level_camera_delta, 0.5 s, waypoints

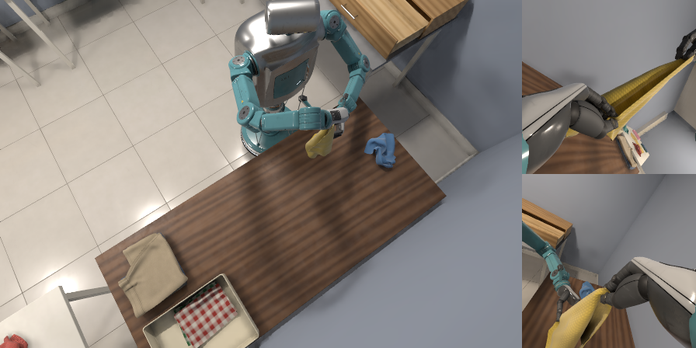R 275 955 499, 13 96 24, 96 -17 20, 0, tips 13 43 124, 21 49 125, 6 50 127. L 286 1176 558, -92 -15 -37, -38 0 93, 0, tips 16 -43 122, 23 -53 125, 4 -51 123. Base. Camera 1487, 0 96 29, 100 0 0

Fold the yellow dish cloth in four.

R497512502500520500500t506532483i497478489m500487493 L530494516505500481500t503474487i496520491m501507497 B500500500
